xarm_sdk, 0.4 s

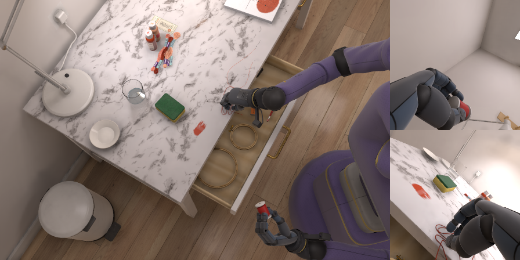R 503 -396 783, 13 -13 -98, 75 -64 19, 4, tips 17 32 105, 26 51 106, 7 51 106. L 533 6 978, 24 -89 38, -84 -39 -38, 9, tips 17 -26 105, 26 -51 106, 7 -51 106. Camera 675 90 1976, -2 -34 -94, -97 25 -7
right.set_servo_cartesian([503.4, -396.1, 783.2, 169.1, 0.9, 49.3])
right.set_gripper_position(40)
right.move_thumb(16.7, 31.6, 104.7)
right.move_index(26.3, 51.1, 106.2)
right.move_middle(7.2, 51.1, 106.2)
left.set_servo_cartesian([533.0, 6.5, 977.6, -44.9, -57.2, 155.1])
left.set_gripper_position(93)
left.move_thumb(16.7, -26.5, 104.9)
left.move_index(26.3, -51.1, 106.2)
left.move_middle(7.2, -51.1, 106.2)

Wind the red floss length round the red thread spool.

right.set_servo_cartesian([497.4, -388.0, 783.8, 168.4, 5.6, 64.6])
right.set_gripper_position(169)
right.move_thumb(16.7, 24.2, 105.8)
right.move_index(26.3, 56.0, 106.9)
right.move_middle(7.2, 55.6, 106.9)
left.set_servo_cartesian([533.1, 6.3, 977.2, -45.0, -57.3, 155.2])
left.set_gripper_position(0)
left.move_thumb(15.5, -43.7, 99.0)
left.move_index(26.3, -38.1, 100.2)
left.move_middle(7.2, -45.9, 104.3)
